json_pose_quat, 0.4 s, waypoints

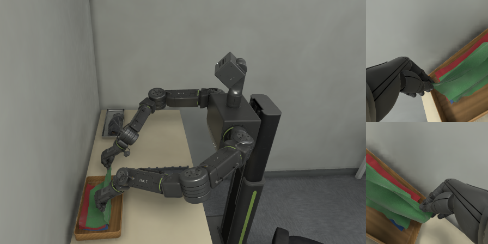R 625 10 156, 3 2 -100, 100 0 3, 0, tips 10 40 104, 18 39 105, 2 42 107, -11 39 103, -23 40 92. L 625 241 155, 4 -6 -100, -100 0 -4, 0, tips 13 -39 105, 18 -44 106, 5 -38 105, -11 -38 103, -23 -40 92. Base. Camera 479 1065 1069, -16 -84 -52, -99 14 7
{"right": {"position": [0.625, 0.010, 0.156], "rotation": [0.006, 0.708, 0.706, 0.018], "gripper": 0.000, "thumb": [0.010, 0.040, 0.104], "index": [0.018, 0.039, 0.105], "middle": [0.002, 0.042, 0.107], "ring": [-0.011, 0.039, 0.103], "little": [-0.023, 0.040, 0.092]}, "left": {"position": [0.625, 0.241, 0.155], "rotation": [0.007, 0.706, -0.707, 0.033], "gripper": 0.000, "thumb": [0.013, -0.039, 0.105], "index": [0.018, -0.044, 0.106], "middle": [0.005, -0.038, 0.105], "ring": [-0.011, -0.038, 0.103], "little": [-0.023, -0.040, 0.092]}, "base": [0.000, 0.000, 0.000]}

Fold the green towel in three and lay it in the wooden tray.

{"right": {"position": [0.628, 0.009, 0.168], "thumb": [0.017, 0.068, 0.091], "index": [0.016, 0.024, 0.097], "middle": [0.004, 0.031, 0.101], "ring": [-0.011, 0.038, 0.103], "little": [-0.023, 0.041, 0.092]}, "left": {"position": [0.628, 0.242, 0.166], "rotation": [0.006, 0.706, -0.707, 0.033], "thumb": [0.016, -0.066, 0.091], "index": [0.016, -0.026, 0.099], "middle": [0.004, -0.031, 0.101], "little": [-0.024, -0.040, 0.092]}}
